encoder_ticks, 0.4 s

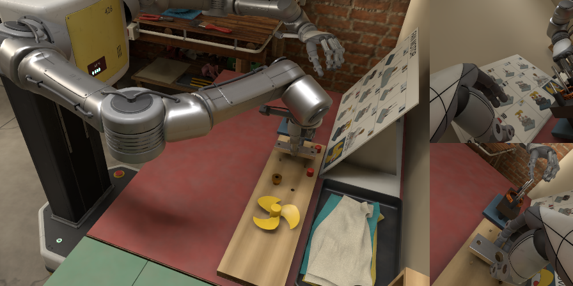R joints 81 38 -71 82 111 -59 -40, 686 -7 60, 0 0 -100, -5 100 0, 25, tips 15 30 134, 26 71 135, 7 71 135, -11 46 60. L joints 26 68 -18 102 125 -27 -43, 690 325 119, 45 -58 -69, -54 43 -72, 39, tips 14 -23 134, 25 -79 136, 7 -79 135, -11 -80 132. Torso joints 561. Base. Camera 785 -778 677, -30 72 -63, 92 39 1
2972,2485,1239,2985,3309,1374,1594,25,15,30,134,26,71,135,7,71,135,-11,46,60,2341,2826,1845,3206,3465,1737,1556,39,14,-23,134,25,-79,136,7,-79,135,-11,-80,132,561,0,0,2048

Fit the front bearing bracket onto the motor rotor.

2990,2500,1229,3010,3300,1393,1653,10,17,50,128,24,61,132,7,62,131,-11,46,60,2339,2824,1845,3205,3465,1737,1554,39,14,-23,134,25,-79,136,7,-79,135,-11,-80,132,563,0,0,2048
